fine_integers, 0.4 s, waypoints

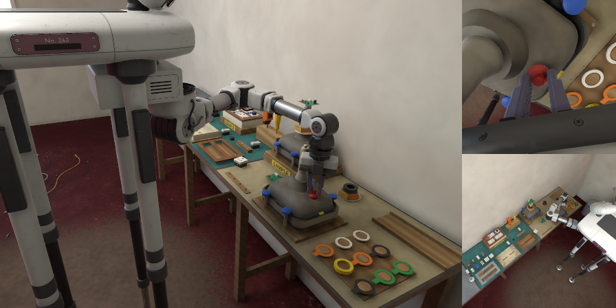R 644 -181 912, -1 -1 -100, 71 -71 0, 22. Base. Camera -27 -864 1470, 42 80 -43, 89 -46 2
64359,-18127,91248,29003,12048,-198,2231,0,0,0

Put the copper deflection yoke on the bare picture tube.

68556,-20183,94186,28884,12290,-201,6231,6,-7,-1
